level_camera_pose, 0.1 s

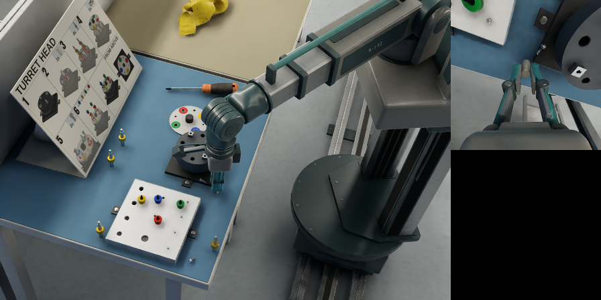R 63 1225 890, 0 100 0, -12 0 99, 14. Camera 2065, 5 78 63, 100 -7 0
R516806472500600500488500599014

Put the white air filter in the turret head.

R516804472500600500488500599011
